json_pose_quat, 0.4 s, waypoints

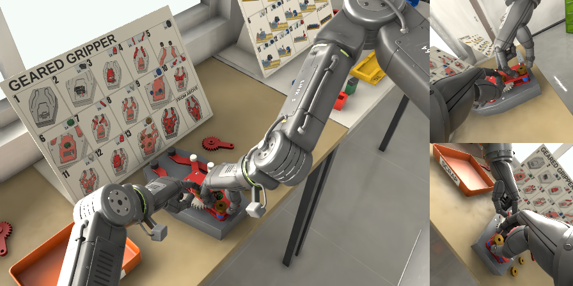R 437 -43 80, 0 0 -100, 99 14 0, 26, tips 13 20 105, 20 59 105, 5 59 105, -8 34 56, -18 33 50. L 495 2 66, -21 -26 -94, -20 95 -22, 0, tips 27 -65 79, 24 -92 102, 4 -33 53, -8 -32 49, -19 -32 46. Base. Camera 200 315 701, 40 -57 -72, -81 -59 1
{"right": {"position": [0.437, -0.043, 0.080], "rotation": [0.000, -0.654, -0.756, 0.002], "gripper": 0.026, "thumb": [0.013, 0.020, 0.105], "index": [0.020, 0.059, 0.105], "middle": [0.005, 0.059, 0.105], "ring": [-0.008, 0.034, 0.056], "little": [-0.018, 0.033, 0.050]}, "left": {"position": [0.495, 0.002, 0.066], "rotation": [0.117, 0.087, -0.982, 0.124], "gripper": 0.000, "thumb": [0.027, -0.065, 0.079], "index": [0.024, -0.092, 0.102], "middle": [0.004, -0.033, 0.053], "ring": [-0.008, -0.032, 0.049], "little": [-0.019, -0.032, 0.046]}, "base": [0.000, 0.000, 0.000]}

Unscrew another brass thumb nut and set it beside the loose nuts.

{"right": {"position": [0.438, -0.043, 0.080], "rotation": [0.001, -0.649, -0.761, 0.004], "gripper": 0.018, "thumb": [0.013, 0.026, 0.104], "index": [0.020, 0.055, 0.105], "middle": [0.005, 0.055, 0.105], "little": [-0.017, 0.033, 0.050]}, "left": {"position": [0.495, 0.003, 0.062], "rotation": [0.118, 0.091, -0.982, 0.119], "thumb": [0.028, -0.066, 0.079], "index": [0.022, -0.085, 0.104], "ring": [-0.008, -0.032, 0.050], "little": [-0.018, -0.032, 0.047]}, "base": [0.000, 0.000, 0.001]}
